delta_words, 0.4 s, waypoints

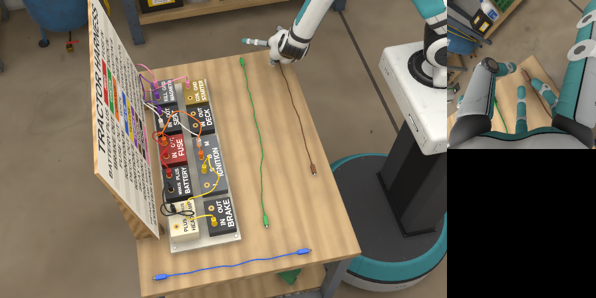R 131 1118 1130, -9 72 69, 9 70 -71, 40, tips 0 -28 147, 113 -37 129, 16 22 146, -16 22 146, -112 -36 130. Base. Camera 1171, -4 84 55, 100 5 0

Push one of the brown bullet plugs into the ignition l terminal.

R left 1 down 4 away 2 tipaway 1 ccw 1 open 1t500500499i500500500m500500500r500500500l500500500 B500500500
